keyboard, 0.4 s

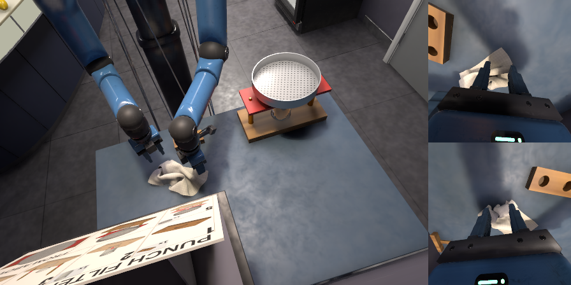R -323 794 462, 0 100 0, 82 0 58, 40. L -166 804 412, 0 100 0, 49 0 -87, 40. Base. Camera 886, -11 84 53, 99 13 0

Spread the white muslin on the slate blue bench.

L> d2 f47
